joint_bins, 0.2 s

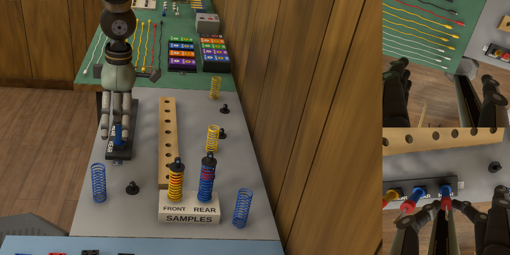R joints 115 36 -126 128 -63 4 -80, 404 -181 929, -1 -2 -100, -23 -97 2, 15, tips 0 -17 144, 23 89 140, 0 15 145, -23 86 142. L joints 140 49 -130 123 -74 26 -114, 445 276 1079, 0 0 -100, 0 -100 0, 126, tips 0 76 145, 23 -74 147, 0 -74 147, -23 -74 147. Torso joints 751. Base. Camera 312 -1001 1451, 27 79 -55, 96 -27 8

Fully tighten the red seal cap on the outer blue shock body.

126 129 130 127 127 128 151 0 128 128 128 128 128 128 128 128 128 128 126 129 128 128 128 128 128 128 128 255 128 128 128 128 128 128 128 128 128 128 128 128 128 128 128 128
